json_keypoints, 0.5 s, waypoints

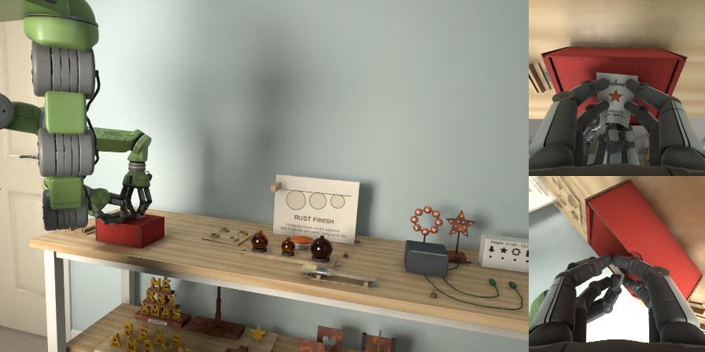R 556 -29 103, 75 -36 -55, -23 64 -73, 1, tips 19 -15 146, 18 2 143, -18 15 146, -18 -15 147. L 620 -40 100, -9 1 -100, -10 -99 0, 21, tips 18 19 147, 18 -19 146, -18 -19 147, -18 19 147. Base. Camera -642 -789 477, 96 21 -16, 22 -97 5
{"right": {"points": [465.5, 14.6, 169.6, 557.9, -35.3, 110.6, 553.1, -21.9, 95.5], "thumb": [18.6, -14.7, 146.1], "index": [18.4, 2.0, 142.7], "middle": [-18.4, 14.7, 146.1], "ring": [-18.4, -14.6, 146.7]}, "left": {"points": [630.6, -41.4, 219.2, 617.9, -60.7, 99.7, 622.2, -19.5, 99.7], "thumb": [18.4, 18.7, 146.9], "index": [18.4, -18.8, 146.5], "middle": [-18.4, -18.8, 146.8], "ring": [-18.4, 19.0, 146.7]}, "base": [0.0, 0.0, 0.000]}

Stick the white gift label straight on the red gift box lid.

{"right": {"points": [465.6, 14.4, 169.6, 558.0, -35.5, 110.5, 553.2, -22.2, 95.4], "thumb": [18.6, -14.0, 146.0], "index": [18.4, 1.7, 143.1], "middle": [-18.4, 15.0, 146.6], "ring": [-18.4, -14.0, 146.7]}, "left": {"points": [631.4, -41.4, 211.4, 618.8, -60.8, 91.8, 623.1, -19.4, 91.9], "thumb": [18.4, 18.8, 146.9], "index": [18.4, -18.9, 147.2], "middle": [-18.4, -18.7, 146.7], "ring": [-18.4, 19.2, 146.7]}, "base": [0.0, -0.1, 0.000]}
